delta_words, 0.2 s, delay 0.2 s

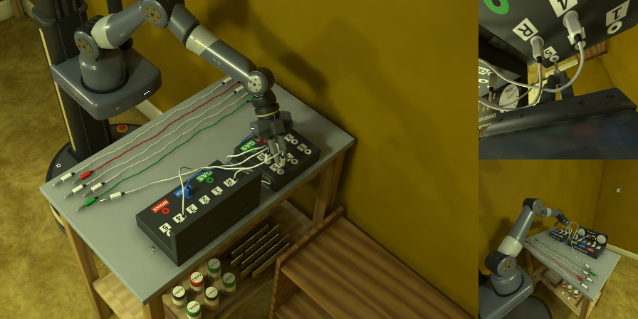R 144 1239 1088, 30 79 -53, 88 -1 48, 13. Base. Camera 2144, 2 75 66, 100 -2 0

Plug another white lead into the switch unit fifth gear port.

R down 9 close 13 B500500500
